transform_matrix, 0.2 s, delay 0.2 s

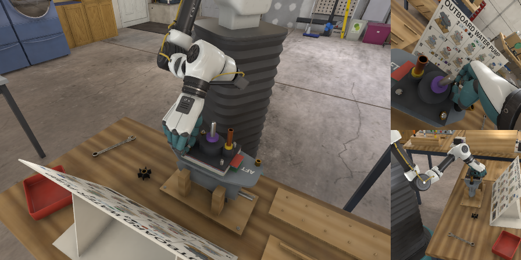R 428 -448 192, -1 0 -100, 58 -82 0, 2, tips 18 34 106, 19 58 107, 6 43 72, -10 40 65, -21 39 58. Base. Camera 797 -609 562, -71 35 -61, 44 90 1
matrix: 0.816 0.577 -0.006 0.428 0.577 -0.816 -0.004 -0.448 -0.007 0.000 -1.000 0.192; gripper: 0.002; thumb: 0.018 0.034 0.106; index: 0.019 0.058 0.107; middle: 0.006 0.043 0.072; ring: -0.010 0.040 0.065; little: -0.021 0.039 0.058
base: 0.000 0.000 0.000

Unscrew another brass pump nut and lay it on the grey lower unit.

matrix: 0.341 0.940 -0.003 0.429 0.940 -0.342 -0.003 -0.450 -0.004 -0.002 -1.000 0.192; gripper: 0.000; thumb: 0.018 0.035 0.106; middle: 0.006 0.043 0.073
